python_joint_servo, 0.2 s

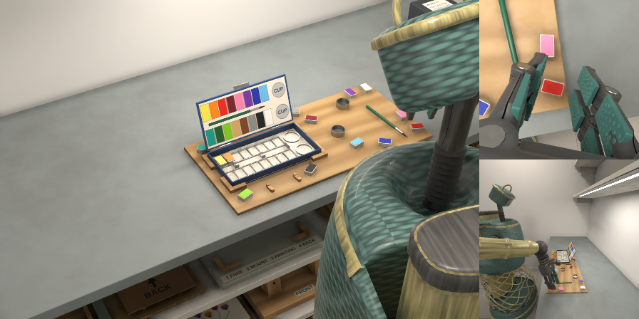R joints 144 56 39 133 -92 -64 -103, 607 -270 830, 34 -5 -94, -14 -99 1, 38. Torso joints 417. Camera -638 466 1827, 75 -18 -64, -23 -97 -1
arm.servo_j([2.513, 0.972, 0.675, 2.321, -1.608, -1.124, -1.796])
arm.gripper.move(0.038)
torso.move(0.417)

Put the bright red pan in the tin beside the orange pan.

arm.servo_j([2.501, 0.967, 0.669, 2.321, -1.622, -1.113, -1.785])
